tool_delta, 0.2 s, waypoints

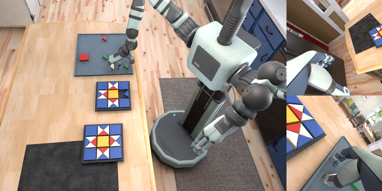R -96 970 854, 0 100 -1, -99 0 -14, 31, tips 13 18 105, 20 61 106, 5 61 106, -8 34 55. L 245 606 258, 0 100 -1, 82 0 57, 81, tips 13 10 103, 18 -89 104, 3 -89 105, -11 -90 102. Base. Camera 1021, 7 82 56, 100 -8 0

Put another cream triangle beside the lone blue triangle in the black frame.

R463510500502499497501t500499500i500500500m500500500r500500500 L500499501500500500500 B501500500
